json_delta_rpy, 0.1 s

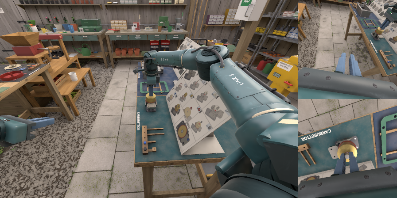R 611 -339 107, 0 -1 -100, 88 -48 0, 12. L 530 127 193, 58 -58 -57, -71 -71 0, 12. Base. Camera 104 -42 512, 69 -39 -61, -49 -87 0

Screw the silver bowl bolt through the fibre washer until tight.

{"right": {"position": {"x": -0.4, "y": 0.0, "z": -0.1}, "rotation": {"roll": 0.1, "pitch": 0.0, "yaw": -11.1}, "grip": 0.00}}
